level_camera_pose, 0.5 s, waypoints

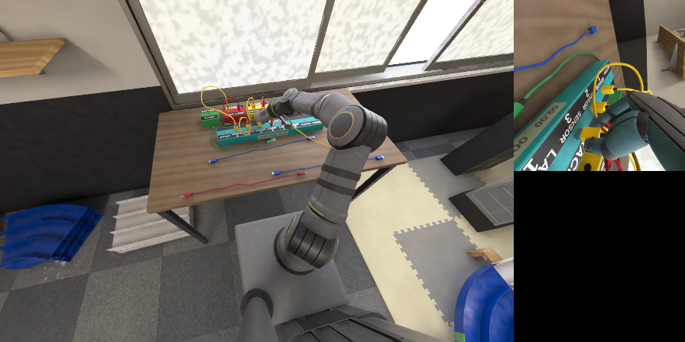R 12 552 606, -6 86 51, -99 1 -13, 4, tips 12 28 104, 15 51 106, 5 38 53. Base. Camera 625, 0 85 53, 100 0 0
R503638402494586551401501487004t500500500i500500500m500500500 B500500500

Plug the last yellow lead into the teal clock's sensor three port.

R504639402490585551401494491000t506535481i505466479
